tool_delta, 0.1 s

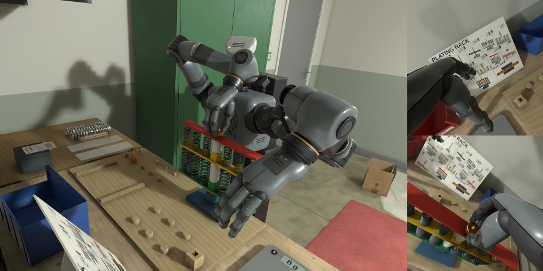R 65 290 769, 0 100 0, -76 0 -65, 21, tips 16 28 123, 25 66 125, 6 64 124, -13 41 58. L 99 313 425, -16 97 21, 80 0 60, 96, tips 17 13 122, 29 -106 123, 6 -107 125, -18 -107 121. Camera 1486, 2 38 93, 100 -6 0

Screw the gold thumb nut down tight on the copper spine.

R500500499500499504485t503521493i499489497m500491496r500500500 L500499500
